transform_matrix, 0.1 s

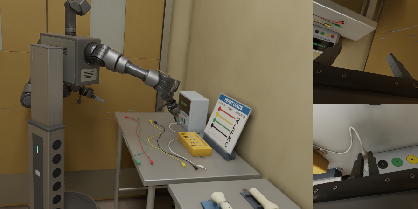R 528 -514 62, 34 -25 -91, 59 81 0, 12. L 370 69 109, 76 -44 -48, 45 89 -9, 110. Base. Camera -1125 -1531 688, 78 57 -26, 60 -79 9
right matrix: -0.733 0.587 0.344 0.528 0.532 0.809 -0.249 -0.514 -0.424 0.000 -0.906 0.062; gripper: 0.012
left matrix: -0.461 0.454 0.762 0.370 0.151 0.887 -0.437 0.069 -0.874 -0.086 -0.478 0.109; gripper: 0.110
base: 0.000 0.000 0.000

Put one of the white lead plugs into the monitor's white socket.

right matrix: -0.714 0.615 0.335 0.530 0.557 0.788 -0.260 -0.517 -0.424 0.000 -0.906 0.062; gripper: 0.000
left matrix: -0.461 0.455 0.762 0.370 0.151 0.886 -0.437 0.069 -0.874 -0.086 -0.477 0.109
